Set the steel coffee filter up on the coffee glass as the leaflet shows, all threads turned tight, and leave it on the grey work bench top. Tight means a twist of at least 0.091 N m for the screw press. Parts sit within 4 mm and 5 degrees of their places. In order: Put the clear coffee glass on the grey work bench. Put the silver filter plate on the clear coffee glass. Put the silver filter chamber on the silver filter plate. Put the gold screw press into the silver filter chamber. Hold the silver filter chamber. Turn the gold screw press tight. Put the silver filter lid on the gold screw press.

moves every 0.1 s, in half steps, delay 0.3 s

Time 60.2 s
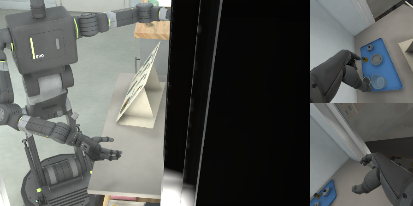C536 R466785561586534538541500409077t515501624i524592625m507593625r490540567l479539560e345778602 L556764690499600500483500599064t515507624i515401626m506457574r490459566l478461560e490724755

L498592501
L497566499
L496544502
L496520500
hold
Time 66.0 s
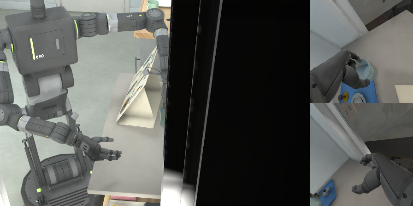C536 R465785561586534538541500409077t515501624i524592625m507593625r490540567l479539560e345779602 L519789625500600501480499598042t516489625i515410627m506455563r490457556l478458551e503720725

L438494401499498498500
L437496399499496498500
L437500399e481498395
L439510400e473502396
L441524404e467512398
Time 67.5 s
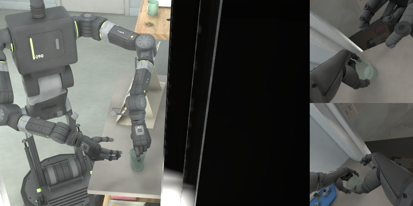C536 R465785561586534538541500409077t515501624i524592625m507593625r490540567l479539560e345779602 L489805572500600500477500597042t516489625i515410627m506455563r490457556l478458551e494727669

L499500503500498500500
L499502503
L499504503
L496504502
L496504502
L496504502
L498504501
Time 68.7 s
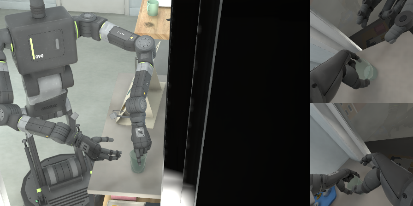C536 R465785561586534538541500409077t515501624i524592625m507593625r490540567l479539560e345778602 L489808572500600500476500597042t516490625i515410627m506455563r490457556l478458551e493729668

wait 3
L498498501t502470494i501524499
Lt501486499i500511501
Lt500501500i500500501
Li500499500
Lt500501500i501500500
Lt500501500i500500501
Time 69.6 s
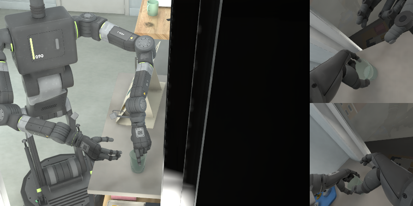C536 R465785561586534538541500409077t515501624i524592625m507593625r490540567l479539560e345778602 L489808572500600500476500597042t516490625i515410627m506455563r490457556l478458551e493729668

Lt500503500i500497500
Lt500513499i500491498m500501505r500500503l500502504
Li500489497m500502507r500501504l500501503
Li500490497m500501509r500502507l501502506
Lt499502500i500498499m500500506r500501504l501501503
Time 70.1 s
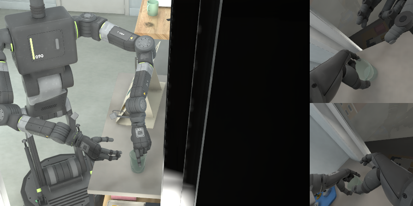C536 R465785561586534538541500409077t515501624i524592625m507593625r490540567l479539560e345778602 L489808572500600500476500597050t516494625i515404626m506455563r490457556l478458551e493729668

Li500503501m500499504r500500504l500500502
Li500504501r500500502l500500502
Li500504501r500500502l501501502
Li500504501m500500501r500500502l501501503
hold
Li500502500r500501501
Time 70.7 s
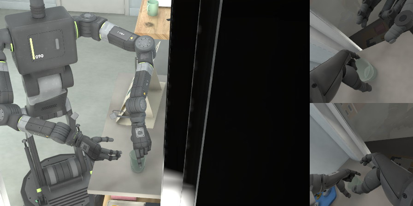C536 R465785561586534538541500409077t515501624i524592625m507593625r490540567l479539560e345778602 L489808572500600500476500597063t515505624i515398625m506456574r490459564l478461557e493729668

hold
L497496503
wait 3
L496476502
L499454503
L510436517500498500500
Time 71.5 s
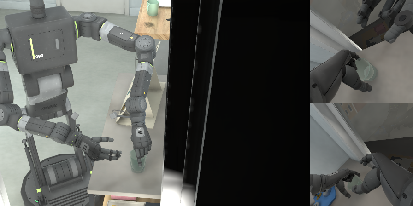C536 R465785561586534538541500409077t515501624i524592625m507593625r490540567l479539560e345778602 L489808573500600500476500597061t515505624i515402625m506456574r490460566l479461560e494729669

L525438537500494500500t500497500i500504500
L545456561500490500500t500492500i500510500
L560476580500488500500t500488500i500513500e531482574
L569496590500486500500t500490500i500506500e528490582
L570502591500486500500t500496500i500504500e524496581
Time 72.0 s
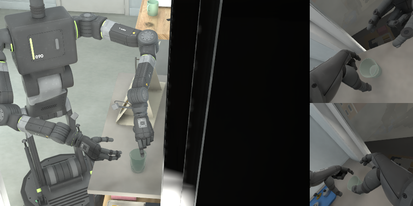C536 R465785561586534538541500409077t515501624i524592625m507593625r490540567l479539560e345778602 L492796577500600500473500596057t515503624i515405625m506456574r490460566l479461560e497724674

L569506590500486500500t500499500i500503500e518500584
L567510590500486500500t500492500i500511500m500500498r500500498l500499498e514502579
L569510590500484500500t500499500i500502500m501500500r499500500l500499500
L569508590502486499500t500499500i500498500m500500501r500500501
L569506590502486499500t500502500i500495500m500500501r500500501l500500501
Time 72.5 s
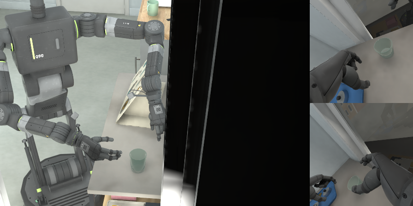C536 R465785561586534538541500409077t515501624i524592625m507593625r490540567l479539560e345778602 L510796599500600499462501593041t515492624i515416625m506456574r490460566l479461560e503722694

L567508590500486500500
L567508590500486500500
L569508590500486500500
L571508589500486500500
L568514588500484500500e493496547
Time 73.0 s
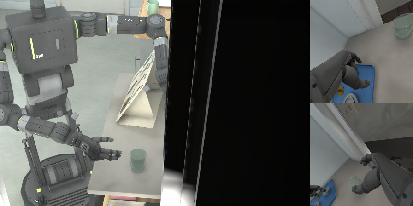C536 R465785561586534538541500409077t515501624i524592625m507593625r490540567l479539560e345779602 L527799621500600499451500587039t515490625i515416625m506456574r490460566l479461560e504723714

L566520589500484500500
L564526583500486500500
L556540576502488499500
L543546557502492499500
L525544537500494500500
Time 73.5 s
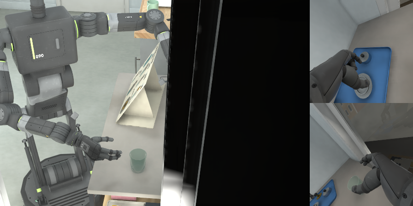C536 R465785561586534538541500409077t515501624i524592625m507593625r490540567l479539560e345778602 L547804645500600499439500579039t515490625i515416625m506456574r490460566l479461560e502723730

L512534517
L500518504
hold
L496498500
hold
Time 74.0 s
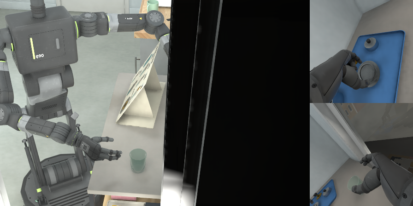C536 R465785561586534538541500409077t515501624i524592625m507593625r490540567l479539560e345778602 L554813654499600499436500577039t515490625i515416625m506456574r490460566l479461560e502725730

hold
L497500499
L497502499
L497506499501500497500
L500506500
L499506498
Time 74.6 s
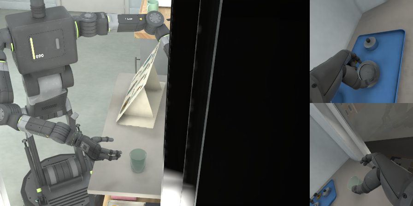C536 R465785561586534538541500409077t515501624i524592625m507593625r490540567l479539560e345778602 L554814653500600500436500577039t515490625i515416625m506456574r490460566l479461560e502726729

L498506501
L496508502
L496510502
L496508500
L497508499
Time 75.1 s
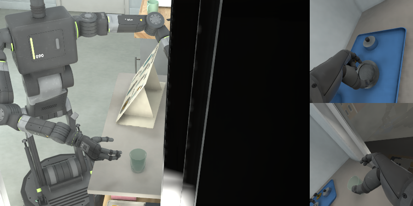C536 R465785561586534538541500409077t515501624i524592625m507593625r490540567l479539560e345778602 L554817653501600500436500577039t515490625i515416625m506456574r490460566l479461560e502726727

L496496502
L496494502
hold
hold
hold
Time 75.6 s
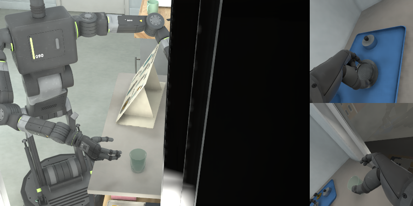C536 R465785561586534538541500409077t515501624i524592625m507593625r490540567l479539560e345778602 L554818653501600500436500577040t515491624i515416625m506456574r490460566l479461560e502727726

hold
Li500501500
Lt500494500i500505500
Lt500495500
Li500505500
Lt500497500i500505500
L498500501t500497500i500505500
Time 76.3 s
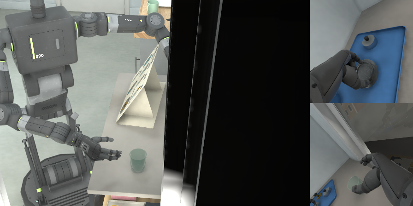C536 R465785561586534538541500409077t515501624i524592625m507593625r490540567l479539560e345778602 L554818653501600500436500577036t515489625i515419625m506456574r490460566l479461560e502727727

Lt501496500i499500500
L496500502t500497500i500503500
Lt501490499i501510499m500500498r500499498l500500498
Lt501484497i502516497m500500497r500500497
Lt501482497i502518497m500500497r500500497l501500497
Lm500500497r500500497
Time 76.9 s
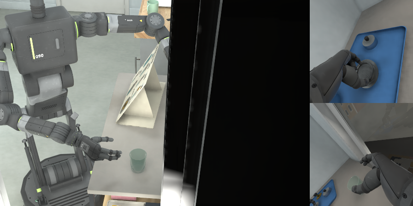C536 R465785561586534538541500409077t515501624i524592625m507593625r490540567l479539560e345778602 L554818653501600500436500577032t515486625i515422625m506456574r490460566l479461560e502727726

Lm500500497r500500497l501499498
Lm500500497r500500497l501500498
Lm500500497r500500497l500500498
hold
L496494502m500500497r500499497l500500498
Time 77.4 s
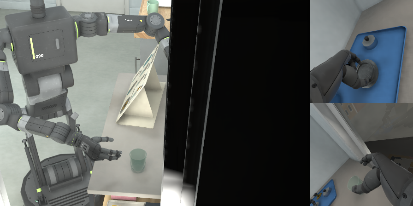C536 R465785561586534538541500409077t515501624i524592625m507593625r490540567l479539560e345778602 L554818653501600500436501577032t515486624i515422626m506456569r490460561l479460556e502727726

L496486502
L496476500m500500497l500499498
L495466498
L493458494500502500500m500499498r499499499l500499499
L479442479500504500500
L463430457500508500500
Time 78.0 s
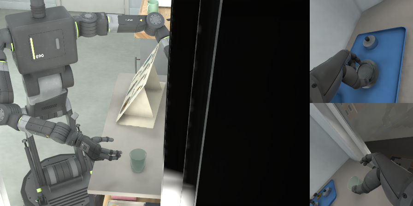C536 R466785561586534538541500409077t515501624i524592625m507593625r490540567l479539560e345778602 L554816653501600500436500577032t515486624i515422626m506456565r490459557l479460552e502726728

L448432438500510500500r500498499l500499499
L438444425501512502500
L429458416501514502500
L428466414500514500500
L427472412500514500500e511488447
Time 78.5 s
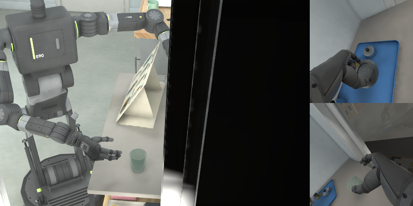C536 R465785561586534538541500409077t515501624i524592625m507593625r490540567l479539560e345778602 L548803646501600500439500579032t515486624i515422626m506455563r490458556l478459551e502724730

L427474412500514500500
L425476411500514500500
L426478415500514500500
L426478413500514500500
L427476412500514500500
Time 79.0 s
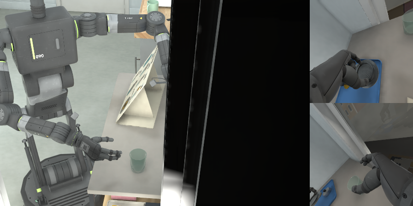C536 R465785561586534538541500409077t515501624i524592625m507593625r490540567l479539560e345778602 L531795624500600500449500586032t515486624i515423626m506455563r490457556l478458551e504722718

L427476412498514501500e495490421
L427476412498514501500
L426476413500514500500
L426482413500514500500
L425486411500514500500
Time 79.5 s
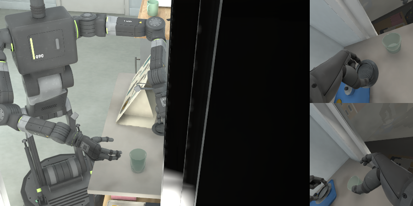C536 R465785561586534538541500409077t515501624i524592625m507593625r490540567l479539560e345778602 L514790602500600501460499592032t515486624i515423626m506455563r490457556l478458551e504721700

L429496416500514500500e471500417
L436512426500514500500e469508422
L449526440497510499500e471514436
L466536465
L484528483497502499500
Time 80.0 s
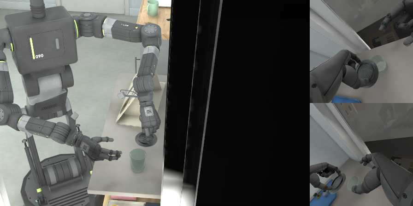C536 R465785561586534538541500409077t515501624i524592625m507593625r490540567l479539560e345778602 L496787580499600501471499596032t515486624i515423626m506455563r490457556l478458551e499720679

L495518498
hold
L499496503500500500500
hold
hold
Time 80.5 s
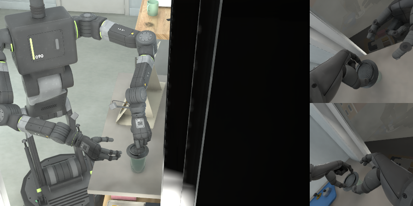C536 R465785561586534538541500409077t515501624i524592625m507593625r490540567l479539560e345779602 L489794571500600500476500597032t515486624i515423626m506455563r490457556l478458551e495724670

hold
L498498501
L498502501
L498504501
L498504501499500498500
L498504501
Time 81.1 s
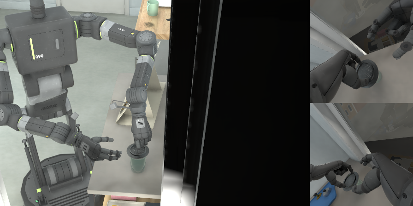C536 R465785561586534538541500409077t515501624i524592625m507593625r490540567l479539560e345779602 L489794571500600500476500597032t515486624i515423626m506455563r490457556l478458551e495724670

L496508502
L496508502
L496508502
L498508501
L498510501
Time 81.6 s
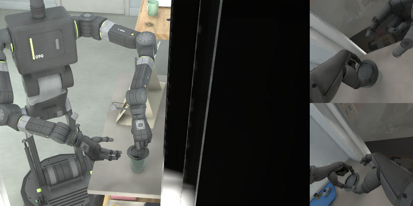C536 R465785561586534538541500409077t515501624i524592625m507593625r490540567l479539560e345779602 L489796571500600500476500597032t515486624i515423626m506455563r490457556l478458551e494725670

L498508501
L496508502
L496496502
hold
hold
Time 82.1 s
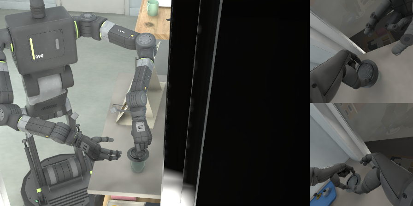C536 R465785561586534538541500409077t515501624i524592625m507593625r490540567l479539560e345779602 L489799571500600500476500597032t515486624i515423626m506455563r490457556l478458551e494726669

hold
hold
hold
hold
Lt501487498i501512498m500500502r500501502l500501501
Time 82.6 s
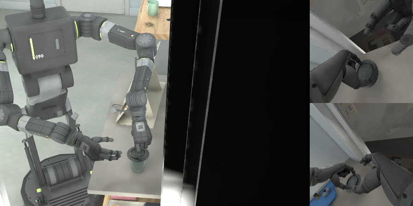C536 R465785561586534538541500409077t515501624i524592625m507593625r490540567l479539560e345778602 L489799571500600500476500597032t515486624i515423626m506455563r490457556l478458551e494726669

Lt501498500i501501500m500501507r500504504l501502503
Lt500506500i500492500m500500508r500502508l501503508
Lt500508500i500490500m500500506r500501505
L496498502t500508500i500490500m500500505r500500503
Lt500504500i500496500r500500502
Lr500500502l500500501
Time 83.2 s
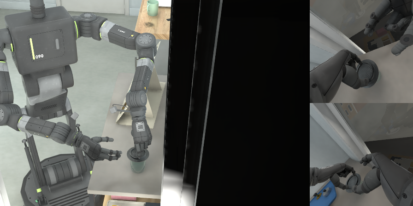C536 R465785561586534538541500409077t515501624i524592625m507593625r490540567l479539560e345779602 L489799571500600500476500597033t515487624i515421626m506456569r490460560l479460554e494726669

Lr500500502
Li500501500r500500502
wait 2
L501474506
L508452514500496500500t500504500i500496500
L528440538500490500500t500505500i500494500
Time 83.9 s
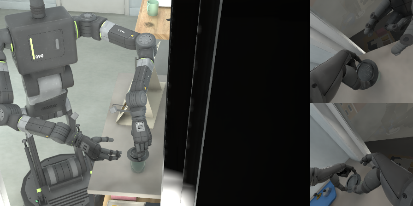C536 R465785561586534538541500409077t515501624i524592625m507593625r490540567l479539560e345779602 L489799571500600500476500597045t515494624i515413626m506456574r490460566l478461559e494726669

L545446565500482500500
L561462587500478500500e533476584
L565478591500476500500e528482582
L569492594500474500500
L568500592502474499500
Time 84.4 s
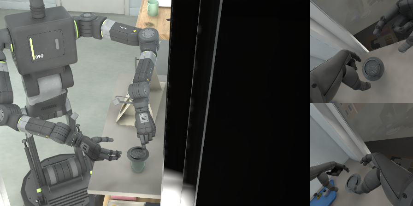C536 R465785561586534538541500409077t515501624i524592625m507593625r490540567l479539560e345779602 L495790578500600500470500595052t515499625i515408626m506456574r490460566l478461559e498722678

L568502592503474501500
L569504594501476502500
L570504596500476500500
L569504594500474500500e502498578
L568502592502474499500
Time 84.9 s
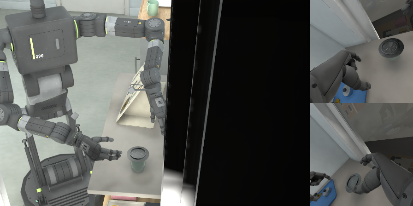C536 R465785561586534538541500409077t515501624i524592625m507593625r490540567l479539560e345778602 L512787601500600500450500587052t515499625i515407626m506456574r490460566l478461559e504720699

L568502592502474499500
L568504592502476499500
L569504594500476500500
L569502594500474500500
L569502594500474500500
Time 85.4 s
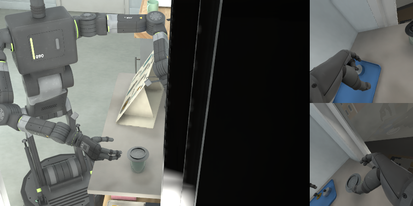C536 R465785561586534538541500409077t515501624i524592625m507593625r490540567l479539560e345778602 L530789624500600500432500573052t515499625i515407626m506456574r490460566l478461559e504721719

L568504592500474500500
L568504592500474500500
L569504594500474500500
L568504592502476499500
L569504594501476497500
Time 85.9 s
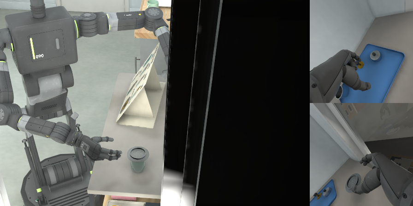C536 R465785561586534538541500409077t515501624i524592625m507593625r490540567l479539560e345778602 L548791647499600500418500557052t515499625i515407626m506456574r490460566l478461559e501722733

L569506594499474498500
L569514594500474500500
L565522589500476500500
L554534576502478499500
L544544563501482497500
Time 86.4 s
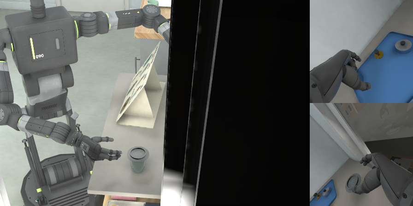C536 R465785561586534538541500409077t515501624i524592625m507593625r490540567l479539560e345778602 L565793671500600500407500538052t515499625i515407626m506456574r490460566l478461559e497722742

L528544538
L513534518499496498500
L502518504500498500500
hold
hold
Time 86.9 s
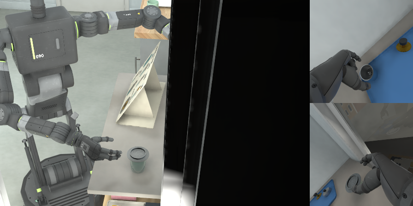C536 R465785561586534538541500409077t515501624i524592625m507593625r490540567l479539560e345778602 L579803688500600500402500522052t515499625i515407626m506456574r490460566l478461559e498724740

hold
L498508501
L501520502499500498500
L501530502
L499534503
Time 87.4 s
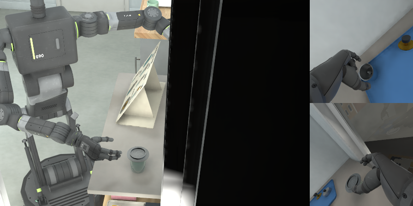C536 R465785561586534538541500409077t515501624i524592625m507593625r490540567l479539560e345778602 L579805689500600500402500521052t515499625i515407626m506456574r490460566l478461559e499724739

L496532502
L496524500
L496512502
hold
hold
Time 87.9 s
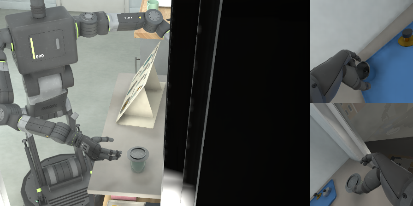C536 R465785561586534538541500409077t515501624i524592625m507593625r490540567l479539560e345778602 L580813689500600500402500521052t515499625i515407626m506456574r490460566l478461559e500726735

Lt500498500i500501500
Lt500492500i500507500
Lt500489500i500511500
Lt500489500i500510500
Lt500490500i500510500
Lt500497500i500504500
Lt501487498i501514498m500500498r500500497l501499498
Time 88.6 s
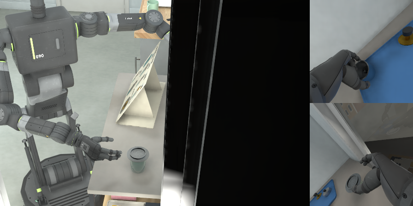C536 R465785561586534538541500409077t515501624i524592625m507593625r490540567l479539560e345778602 L580814689500600500402500521042t515492625i515414626m506456574r490460566l478461559e500726735

Lt502476496i502525496m500500497
Lt502473495i503527495m500500497r500500497l501499497
Lt502469493i503530493m500500497r500500497
Lm500500497r500500497l500500498
Lm500500497r500500497l500500498
Lm500500497r500500497l500500498
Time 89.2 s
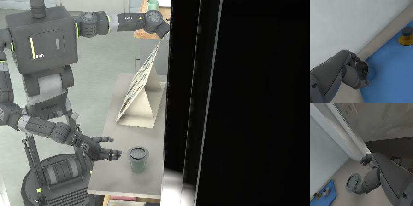C536 R465785561586534538541500409077t515501624i524592625m507593625r490540567l479539560e345778602 L580814689500600500402500521035t515487624i515419625m506456571r490460563l479460557e500726735

hold
L497486499m500500497r500499497l500499498
L497466499
L489442490500502500500m500500497l500499498
L474424472500508500500
